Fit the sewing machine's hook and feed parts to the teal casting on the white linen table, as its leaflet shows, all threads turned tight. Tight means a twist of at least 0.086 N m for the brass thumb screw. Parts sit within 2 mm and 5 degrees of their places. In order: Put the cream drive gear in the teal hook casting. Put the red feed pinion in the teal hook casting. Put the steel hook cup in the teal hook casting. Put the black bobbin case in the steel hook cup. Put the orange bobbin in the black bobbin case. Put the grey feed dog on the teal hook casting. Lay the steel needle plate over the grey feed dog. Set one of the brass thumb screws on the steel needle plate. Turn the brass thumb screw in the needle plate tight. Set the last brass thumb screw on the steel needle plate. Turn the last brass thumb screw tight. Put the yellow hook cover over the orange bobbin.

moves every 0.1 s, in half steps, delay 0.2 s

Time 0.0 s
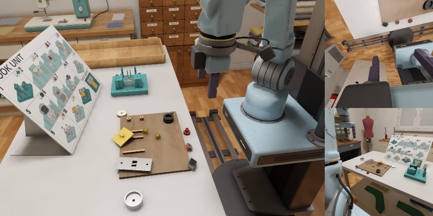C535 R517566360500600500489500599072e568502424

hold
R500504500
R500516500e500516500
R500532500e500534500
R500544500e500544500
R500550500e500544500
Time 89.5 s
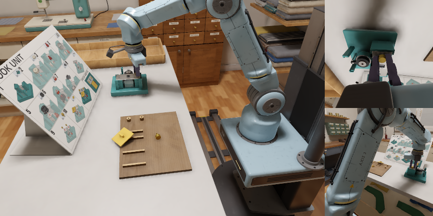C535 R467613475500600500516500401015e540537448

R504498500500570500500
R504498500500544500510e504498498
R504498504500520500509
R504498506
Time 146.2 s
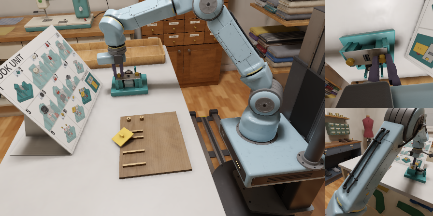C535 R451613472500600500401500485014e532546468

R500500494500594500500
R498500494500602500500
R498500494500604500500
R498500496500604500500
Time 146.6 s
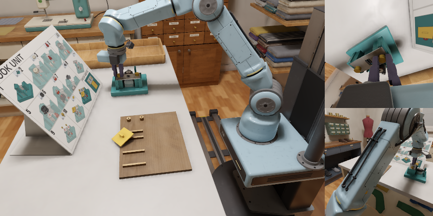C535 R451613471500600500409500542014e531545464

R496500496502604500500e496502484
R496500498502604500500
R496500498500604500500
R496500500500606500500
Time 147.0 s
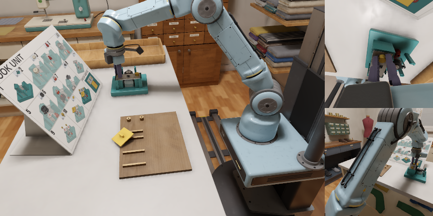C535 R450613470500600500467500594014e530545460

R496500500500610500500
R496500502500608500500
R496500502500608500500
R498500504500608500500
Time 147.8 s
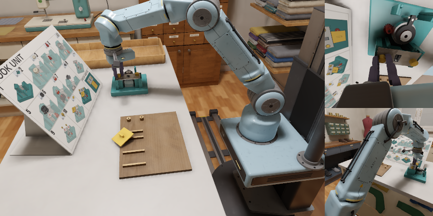C535 R448613472500600500597500525014e526548450

R502500504500610500500
R504500504498610500500
R506500506498610500500
R508500504500610500500
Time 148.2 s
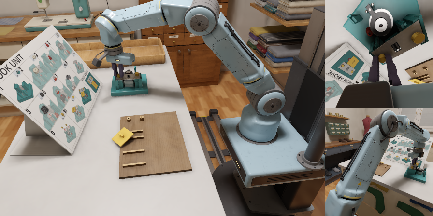C535 R448613473500600500584500445015e524549445

R508500502500610500500
R506500500500610500500
R508502500500606500500
R506502498500586500500
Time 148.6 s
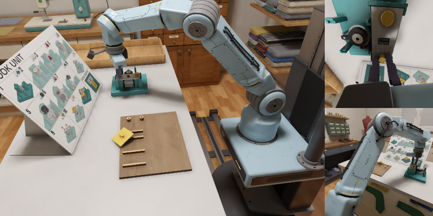C535 R449613474500600500515500401015e523551438

R504502498500562500510
R502502502500534500509
R504500504500512500500
R504500506
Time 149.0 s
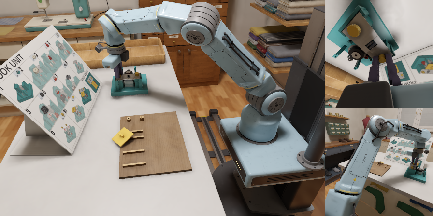C535 R450613474500600500459500409022e522552434

hold
hold
hold
hold
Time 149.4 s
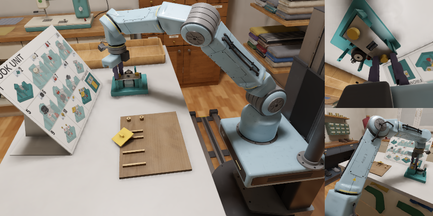C535 R451613475500600500457500410024e522552434

hold
R500498500
R500496500
R500486500
R500474496500494498490
R499470476500474496500
R499476452500452494500
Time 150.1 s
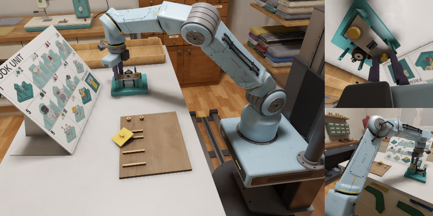C535 R451611475500600500457500410024e522552435

R498486432498436490500
R498494424498430488500
R498498422498430490500
R500498422496430490500
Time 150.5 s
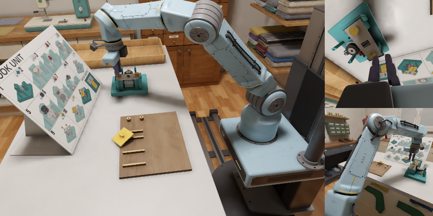C535 R450607463506600500495501400014e524550433

R500498422494430488500
R498500420492430488500
R498500422490430488500
R500500424490432488500
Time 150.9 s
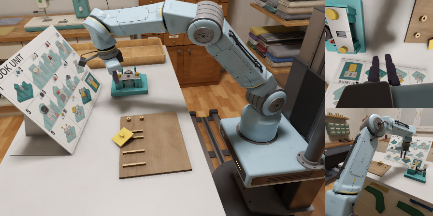C535 R450606445513599502548495412014e524551429

R500502422488432488500
R498502420488430486500
R498500420486430486500
R498500422484432488500
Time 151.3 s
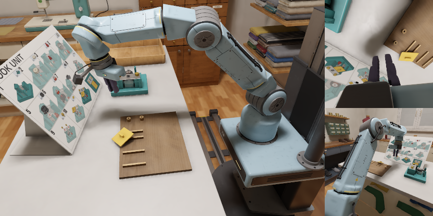C535 R450606428521598502585483450014e521555426

R500502422482432488500
R502506422482432486500
R504516424480432487500
R510528430480434487500
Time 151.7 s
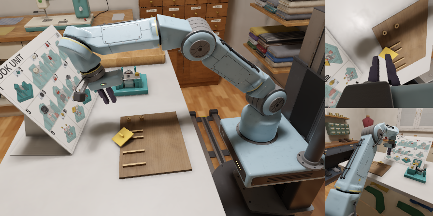C535 R450606411529596503596471502014e515562422

R517540448480438489500
R519548467480444489500
R518542488486462492500
R512530496492482496500
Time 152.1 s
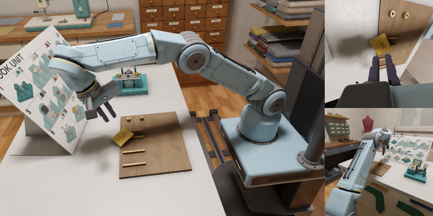C535 R453613397536593504580467551014e513567418

R508512500496492498500
R502504502500498500500
hold
hold
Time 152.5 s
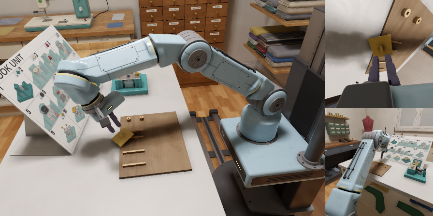C535 R455619396538592504570468564014e514566419

R504510502
R508520506
R512526506
R512524504498500502500
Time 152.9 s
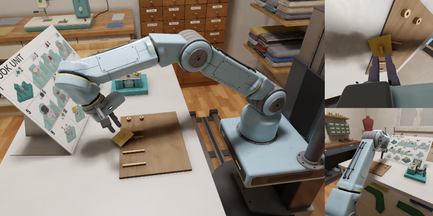C535 R456620397538593505571468563014e514565419

R508518502
R506512502
R504512502
R504510502
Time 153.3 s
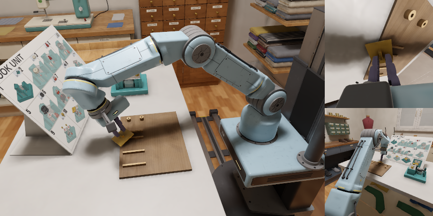C535 R458625397537593504571469563014e516562420

hold
hold
R500500500500500500493
hold
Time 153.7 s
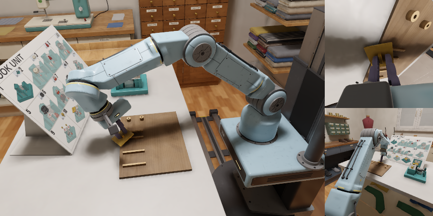C535 R458627398537593504571469563014e516562420

hold
hold
R500498500500500500497
R496488498
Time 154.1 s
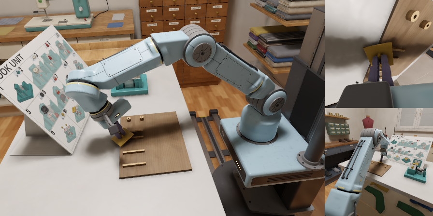C535 R458627398537593504571469563006e516562420

R490474498
R480452505502506504500
R472432513504512508500
R473424537504516510500
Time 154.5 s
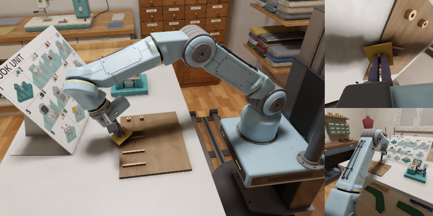C535 R457622397536593504571470563005e516563420

R476430561504518512500
R486448586504516512500
R497474598504516512500
R503490606502518512500
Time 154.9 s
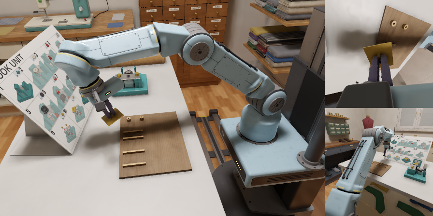C535 R451607408529596503581474553005e517559426

R507496608502518512500
R507500606502518512500
R507500606502518510500
R507500608502518510500
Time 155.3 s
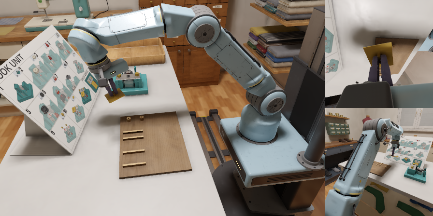C535 R452605431520598502589481541005e524550436

R509500608502518512500
R509500606502516512500
R507500608502518512500
R507500608500518512500
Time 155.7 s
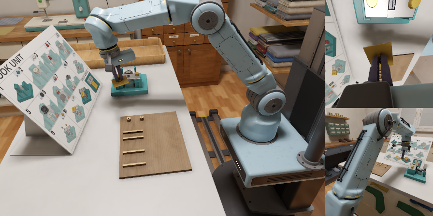C535 R454605455512599501595488528005e529545445

R509502606500518510500
R507512596500516510500
R504522578498514510500
R503526548500510506500
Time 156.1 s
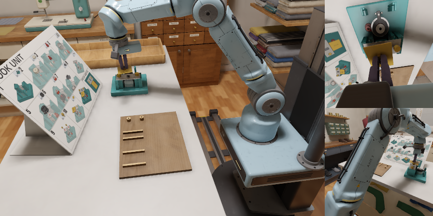C535 R455606478504600500599496515005e531544454

R500524516
R500516498
R500508498
R500502500
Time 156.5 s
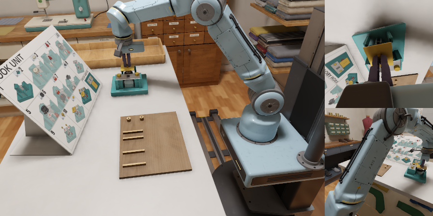C535 R456611487500600500600500509005e531544456

hold
R500500500
hold
R500500500498500500500
R502502500494500506500
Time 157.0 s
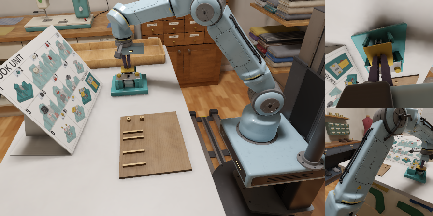C535 R456611487500600500600500509005e530544456

R502504500492500510500
R502504500494500508500
R500506498
R500504500502500500500
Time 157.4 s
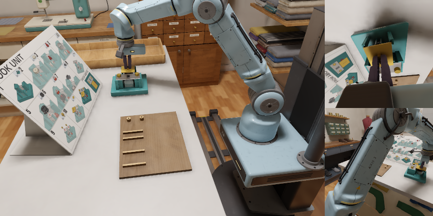C535 R456612487495600496599505509005e532543457

R500502502504500500500
R500502502506500500500
R500504502506500500500
R502504500504500500500
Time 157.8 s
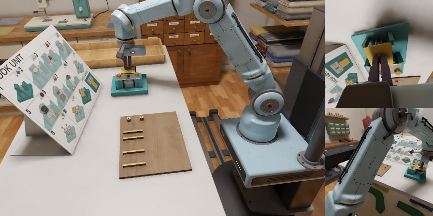C535 R456613487495600498599505509005e533543456

R502504500502500496500
R502504500502500492500
R500506500502500492500
hold
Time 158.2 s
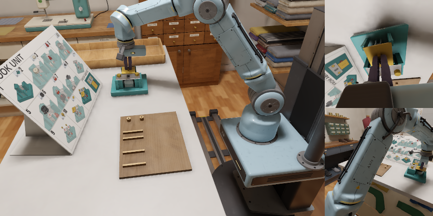C535 R457613487498600501600502509005e532543456

hold
R500504500500500500507
hold
hold
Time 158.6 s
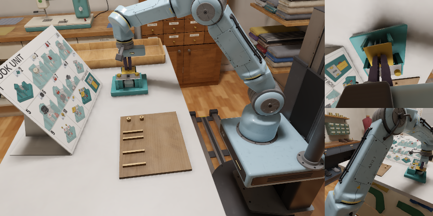C535 R457613487499600501600501509005e531544456

hold
R500500500
hold
R498496498
R498484498
R500468500500500500540
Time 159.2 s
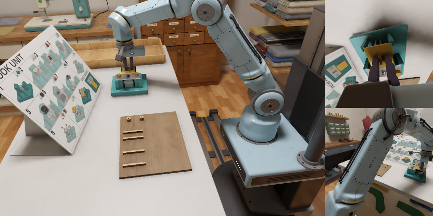C535 R456613487499600501600500509013e531544456

R500442500500500500540
R500420500500500500540
R500410500500500500540
R500412500500500500531
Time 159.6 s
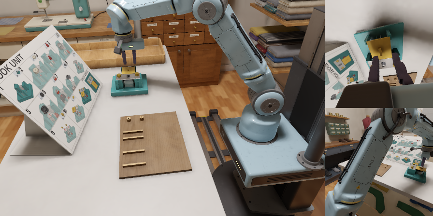C535 R456601487499600501600500509042e533543456

R500434500
R500460502
R500482502
hold
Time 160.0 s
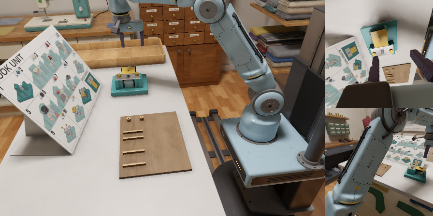C535 R456586487499600501600500509072e533543456

hold
hold
hold
hold
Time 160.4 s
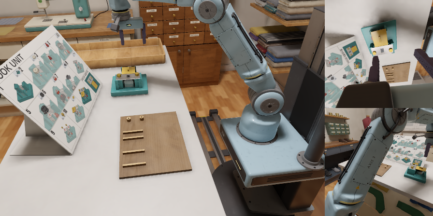C535 R456586487499600501600500509072e533543457

hold
hold
hold
hold
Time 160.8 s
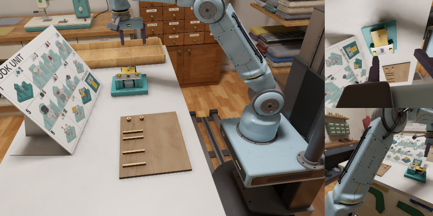C535 R456586487499600501600500509072e533543457

done
